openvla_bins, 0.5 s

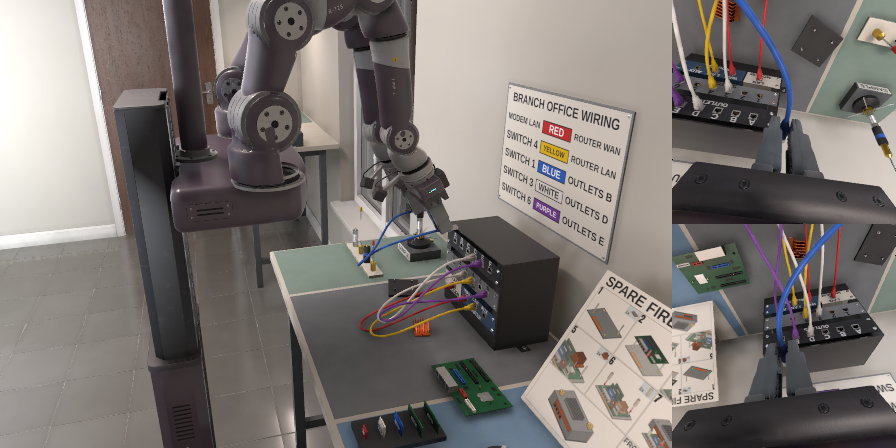R 224 1 1147, 46 77 44, -25 -36 90, 12. L 199 -43 1355, 44 78 44, -25 -36 90, 12. Base. Camera 735, -2 -93 -38

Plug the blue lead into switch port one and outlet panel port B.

128 148 131 126 124 134 0 144 193 115 127 125 133 0 128 128 128
